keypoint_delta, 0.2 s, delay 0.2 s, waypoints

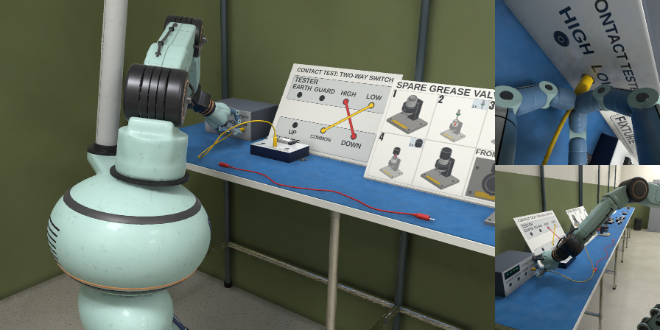R -37 469 1879, 62 60 50, 79 -47 -40, 1, tips 0 -10 132, 4 3 130, -10 6 134. Base. Camera 513, 0 30 95, 100 0 0

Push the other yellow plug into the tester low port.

R500500497503498498496502501t500508496i496497497m514492492 B500500500
